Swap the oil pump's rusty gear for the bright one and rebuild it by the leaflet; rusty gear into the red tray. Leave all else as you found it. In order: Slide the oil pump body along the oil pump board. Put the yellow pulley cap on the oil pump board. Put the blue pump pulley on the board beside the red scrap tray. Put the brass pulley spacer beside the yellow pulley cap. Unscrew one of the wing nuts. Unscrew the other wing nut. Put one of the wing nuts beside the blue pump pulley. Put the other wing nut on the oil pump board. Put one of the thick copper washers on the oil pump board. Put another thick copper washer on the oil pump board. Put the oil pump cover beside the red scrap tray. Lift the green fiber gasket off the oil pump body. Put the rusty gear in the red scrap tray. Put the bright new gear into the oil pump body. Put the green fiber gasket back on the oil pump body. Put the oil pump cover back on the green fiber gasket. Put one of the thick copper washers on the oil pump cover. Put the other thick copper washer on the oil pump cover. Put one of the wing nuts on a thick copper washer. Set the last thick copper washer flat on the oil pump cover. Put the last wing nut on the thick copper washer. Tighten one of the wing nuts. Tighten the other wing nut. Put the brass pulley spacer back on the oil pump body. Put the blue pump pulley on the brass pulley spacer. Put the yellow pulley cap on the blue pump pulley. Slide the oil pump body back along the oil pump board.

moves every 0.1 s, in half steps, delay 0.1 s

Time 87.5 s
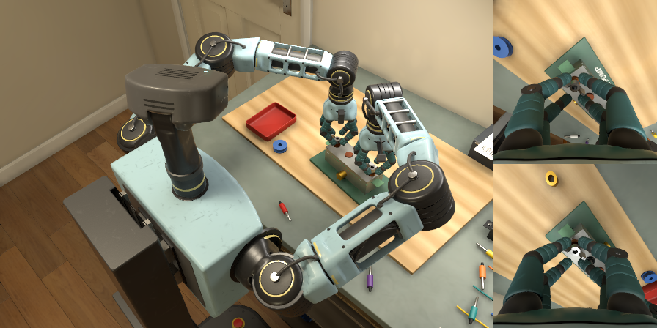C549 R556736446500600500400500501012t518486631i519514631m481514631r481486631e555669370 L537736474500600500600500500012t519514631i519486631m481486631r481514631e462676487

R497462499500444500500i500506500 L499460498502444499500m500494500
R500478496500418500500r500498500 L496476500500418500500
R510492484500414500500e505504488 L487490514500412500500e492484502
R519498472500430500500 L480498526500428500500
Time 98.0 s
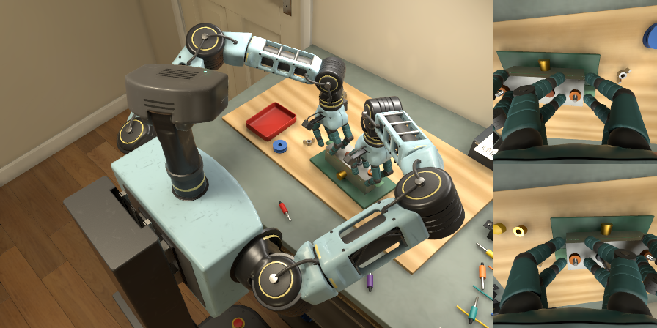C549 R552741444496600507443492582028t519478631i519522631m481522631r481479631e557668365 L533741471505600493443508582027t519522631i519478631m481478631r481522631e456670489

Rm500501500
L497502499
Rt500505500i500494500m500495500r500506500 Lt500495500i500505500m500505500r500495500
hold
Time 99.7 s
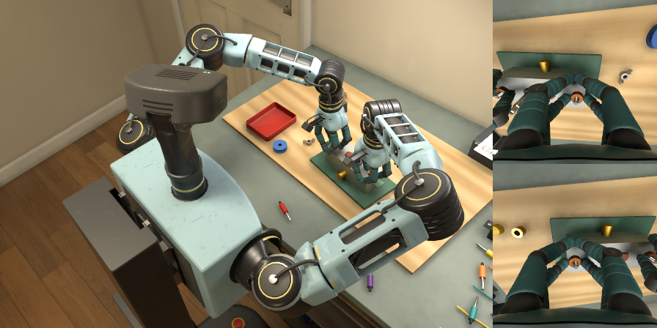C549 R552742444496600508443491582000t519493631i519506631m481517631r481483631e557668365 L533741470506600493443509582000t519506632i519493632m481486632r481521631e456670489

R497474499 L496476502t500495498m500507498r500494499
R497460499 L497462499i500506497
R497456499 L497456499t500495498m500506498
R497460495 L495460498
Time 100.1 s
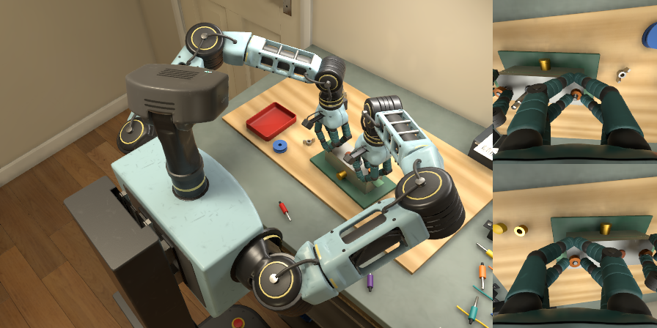C549 R552738444496600507443492582000t519493631i519505631m481516631r481484631e557667365 L533739471505600493443509582000t519505632i519493632m481490631r481516630e456669489

R494472483t500503499i500495498 L481470498t500497498
R487486466 L464486500
R477512442 L437512501
R471540425e514500444 L420540501
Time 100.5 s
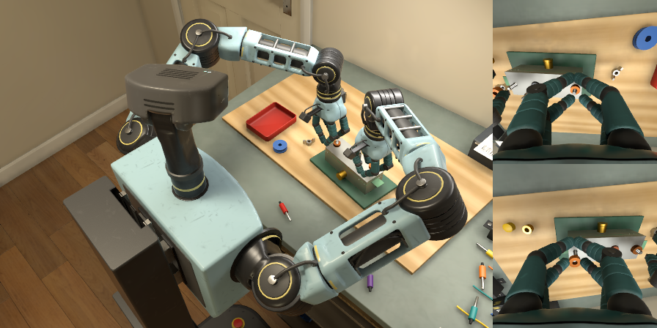C549 R551733442496600507443492582000t519493631i519505631m481516631r481484631e556665362 L531733471506600493443509582000t519505631i519493631m481493629r481514630e453667489

R474572437i500496498e514512461 L430574500i500505498
R483592459 L456592498
R493588481499500503500t500502499 L481588498
R499568494 L494568501t500497499
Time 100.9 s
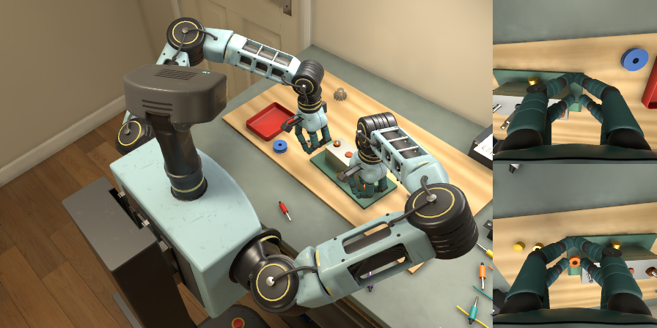C549 R547743431497600508443492582000t519493631i519505631m481516631r481484631e559666354 L520743471506600494443509582000t519505631i519493631m481493629r481514630e445669494

R498538496 L497538499
hold
Lt500498498
Li500504498
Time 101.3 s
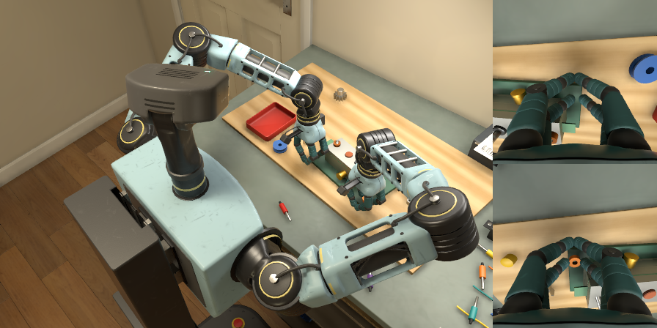C549 R547752431495600507443491582000t519492631i519505631m481516631r481484631e560669356 L519752471505600493443508582000t519506631i519493631m481493629r481514630e446672495

hold
hold
Li500504498
Lt500501500i500500501m500501501r500498501
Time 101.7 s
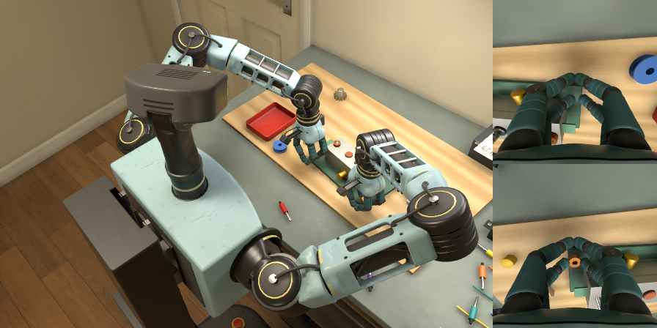C549 R547752431495600507443491582000t519492631i519505631m481516631r481484631e560669356 L519752471505600493443508582000t519506631i519493631m481493629r481514630e446672495

R500498500 L497492499t500516500i500485500m500488501r500505501
R501498502 L497476499t500518500i500482500m500485501r500508501
L501452497i500485500m500487501
R501498502 L508420498t500505500i500493499
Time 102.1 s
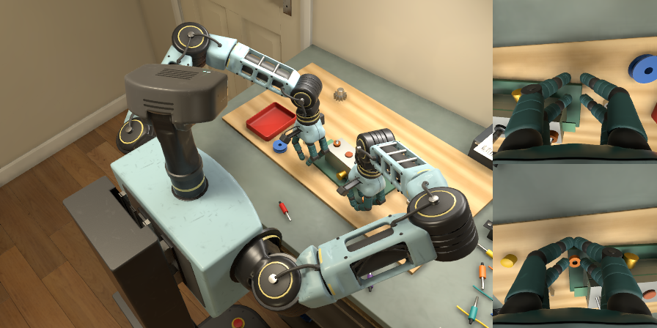C549 R547752431495600507443491582000t519492631i519505631m481516631r481484631e560669356 L519751471505600493443509582019t519518631i519483631m481485631r481517631e446672495

Rt500502499 L526404498i500498500
L557412498
Ri500497498 L577440497t500499500m500499500
L570476496i500501500
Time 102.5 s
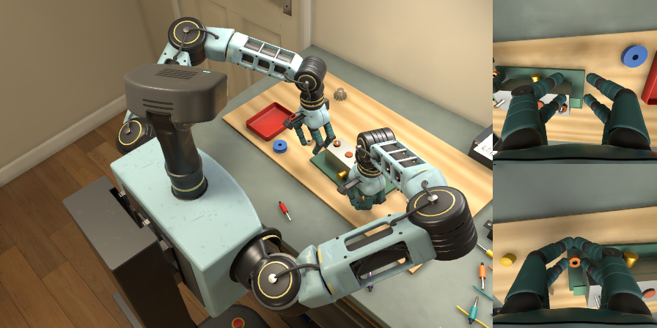C549 R548752431495600507443491582000t519492631i519505631m481516631r481484631e560669356 L523737471505600493443509582031t519524631i519476631m481479631r481522631e447667493

L546500497
L521508498t500499500
Li500501500
hold
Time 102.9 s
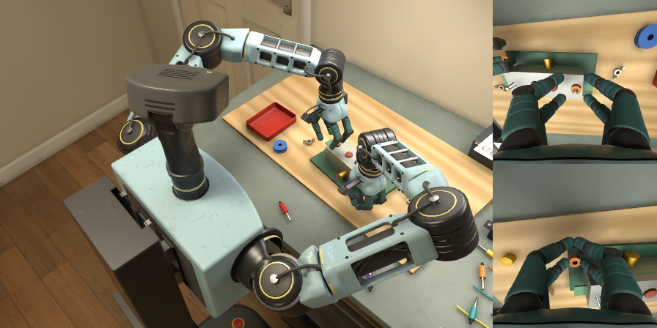C549 R548752431495600507443491582000t519492631i519506630m481516631r481484631e560669356 L533735471505600493443508582029t519523631i519477631m481478631r481522631e455668489

hold
hold
R496506497 L497508499
R495512496497500499500 L497518499e508506498
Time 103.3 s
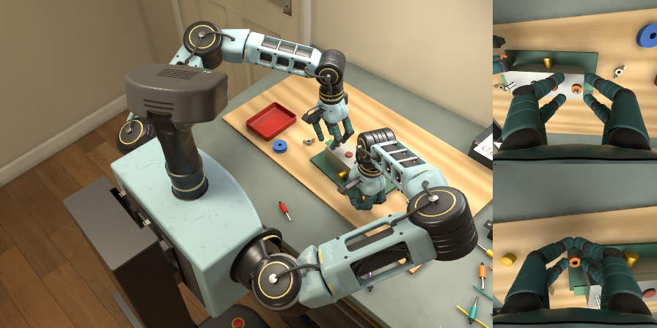C549 R548752431495600507443491582000t519492631i519506630m481516631r481484631e560669356 L533735471505600493443508582028t519522631i519478631m481478631r481522631e455668489

R495516496 L496528502e508506498
R497514499 L498530501
R497510499 L497528499
L497522499500500500500
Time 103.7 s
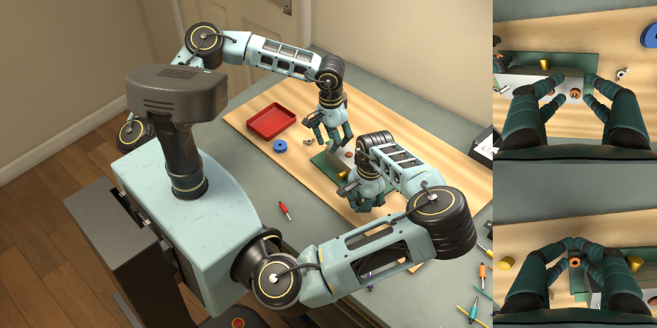C549 R547754431496600506443492582000t519492631i519506630m481516631r481484632e560670357 L533740471505600493443509582028t519522631i519478631m481478631r481522631e456669489

L497514499
hold
hold
Lt500496500i500505500m500505500r500495500
Rt500497500i500502500m500497499r500504499
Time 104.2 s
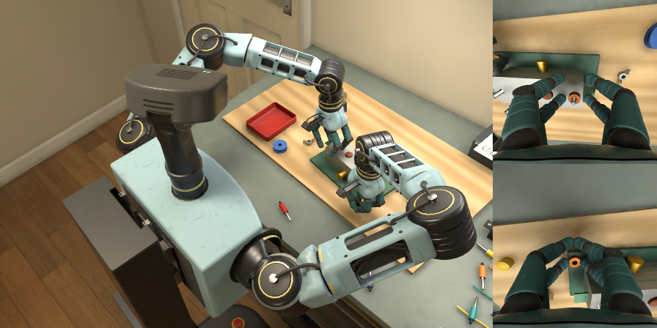C549 R547754431496600507443492582000t519492631i519506630m481516631r481484632e560670357 L533742471505600493443509582028t519522631i519478631m481478631r481522631e456670489

Rt500489500i500511500m500502499r500499499 Lt500496500i500505500r500495500
Rt500485501i500517501m500506500r500495500 Lt500496500i500505500m500505500r500495500
Rm500506500r500495499 Lt500496500i500505500m500505500r500500499
Rt500494500m500506500r500495499 Lt500496501i500505500m500505500r500501500
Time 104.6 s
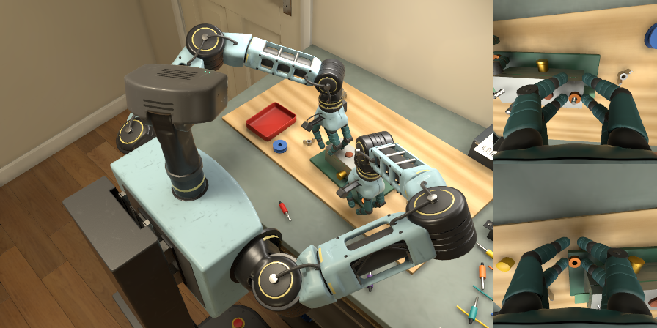C549 R547755431496600506443492582015t519483631i519514631m481517630r481482631e560670357 L533742471505600493443509582017t519517631i519483631m481482631r481517631e456670489

Rm500506501r500498500 Lt500496501i500505500m500506500r500501500
Rm500505501 Lt500495500i500505500
Lt500494500i500505500m500501500
Lt500494500i500505500
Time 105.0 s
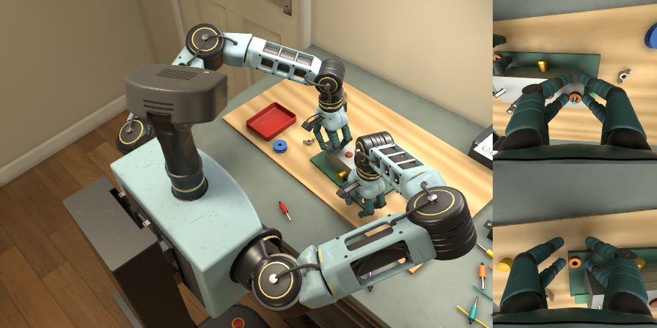C549 R547755431496600506443492582029t519477631i519523631m481522631r481478631e560670357 L533741471505600493443509582006t519512631i519489631m481484632r481519631e456670489

Rt500501500i500499500 Lt500494500i500505500m500500499
Lt500498499i500503499m500507498r500495499
R498498501m500502501 Lt500497497i500507496m500511496r500491497
R498488501 L497496499t500499498i500504497m500508498r500494498
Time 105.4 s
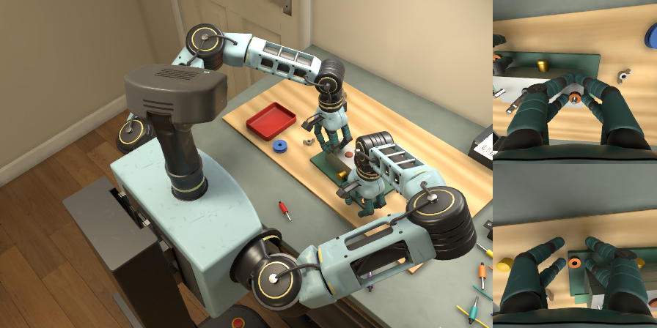C549 R547755431496600506443492582028t519478631i519522631m481523631r481478631e560670357 L533742471505600493443509582000t519507631i519493631m481484631r481517631e456670489

R497476499 L497488499i500503498
R497466499m500499500 L497474499
R499464498m500498500 L497462499
R499474498 L497456499
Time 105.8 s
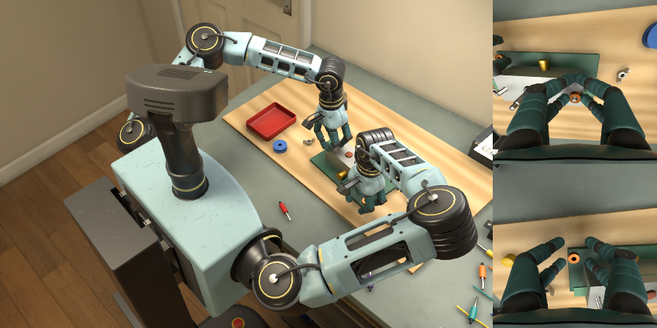C549 R547750431496600506443492582028t519478631i519522631m481524632r481478631e560668356 L533738471505600493443508582000t519507630i519494630m481484631r481517631e456669488

L496460500
L482472500
L464486500
R497498499 L436512499
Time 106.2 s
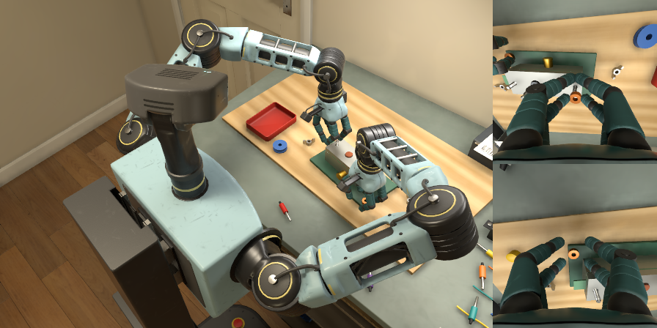C549 R547749431496600506443492582028t519478631i519522631m481523632r481478631e560668356 L532733471505600493443508582000t519507630i519494630m481485631r481517631e455667488

L419540499
L429572498
L454592499
L481586498499500503500
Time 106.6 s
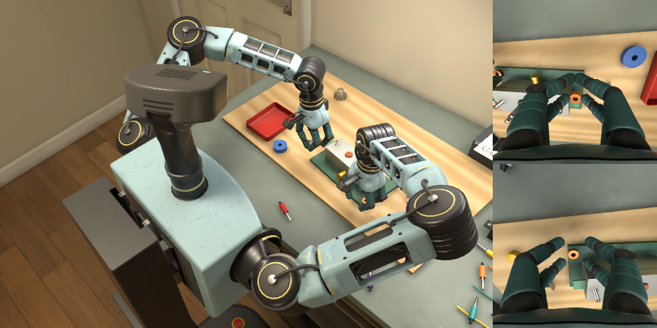C549 R547748431496600506443492582028t519478631i519522631m481522632r481478631e559668356 L520741471506600494443509582000t519507630i519494630m481485631r481517631e445667493

L493566499
L496538497
hold
hold
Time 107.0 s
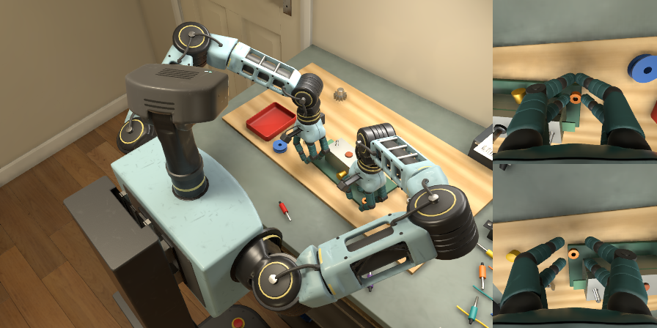C549 R547749431496600506443492582028t519478631i519522631m481522632r481478631e559668356 L519752471504600493443508582000t519507630i519494630m481485631r481517631e446672495

hold
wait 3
L499498498
L501498497
hold
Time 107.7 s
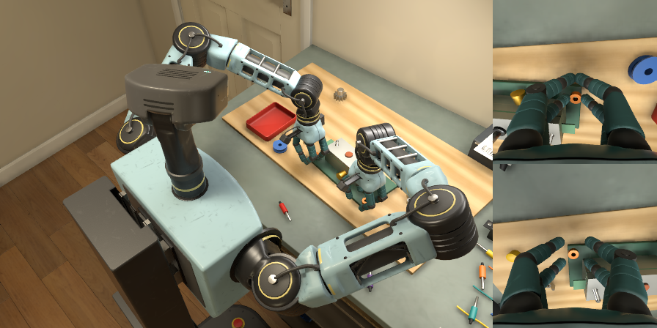C549 R547748431496600506443493582028t519478631i519522631m481522632r481478631e559668356 L519752471504600493443508582000t519507630i519494630m481485631r481517631e446672495

hold
hold
hold
R499484498t500488500i500512500m500511500r500488500 L499504498
R499466498t500479500i500521500m500521500r500479500 L499512498
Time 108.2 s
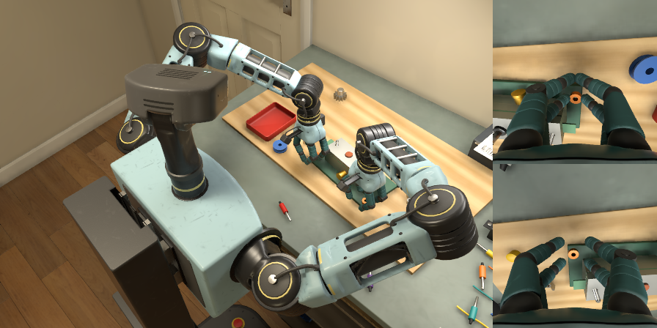C549 R547748431496600506443492582028t519478631i519522631m481522632r481478631e559668356 L519752471504600493443508582000t519507630i519494630m481485631r481517631e447672495

R504448498500490500500 L500516500
R509440495500478500500m500512499 L500514500i500502499
R515446494499466498500 L499508498501500497500t500502500i500498500m500503499r500497499
R521460494499460498500 Lt500510501i500490501m500497500r500502500
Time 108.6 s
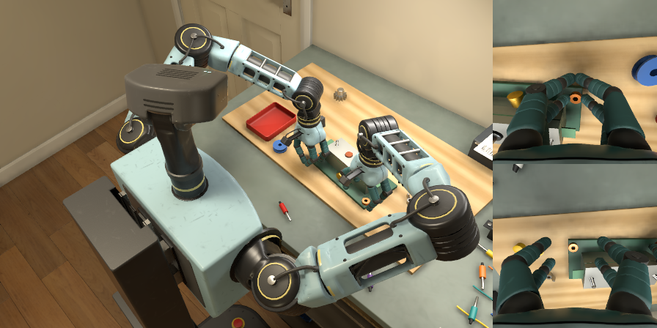C549 R548740430495600506437492578068t519458631i519542631m481542631r481458631e559665353 L519754471505600493443508582000t519507630i519493630m481485631r481517631e447673495

R524474494499456498500 Lt500514501i500486501m500493500r500504500
R526484493497456499500 L499498498i500487501m500493500r500504500
R523486493499454498500 L499484498t500506500i500492500m500493500
R523488493498454496500 L499462498m500495500
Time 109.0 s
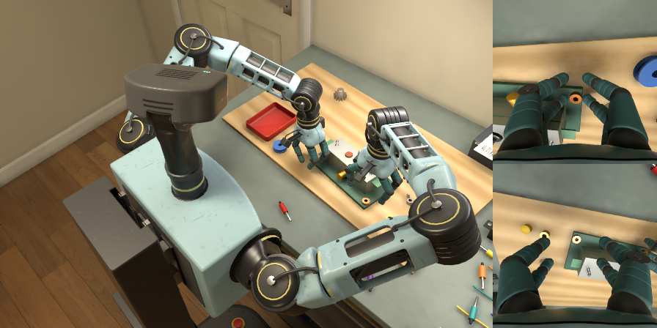C549 R552736430495600504422493562069t519457631i519543631m481543631r481457631e559666352 L519755471506600493443509582021t519520631i519482631m481481631r481521631e447673495

R522488491498454496500 L499432498500502500500m500499500
R523488493498454496500 L501410497500504500500t500506500i500494500m500496500r500505500
R523488493499454498500 L506414495501516502500t500517500i500483500m500484500r500517500
R523488493501454497500 L516432492501530502500t500520500i500480500m500480500r500520500
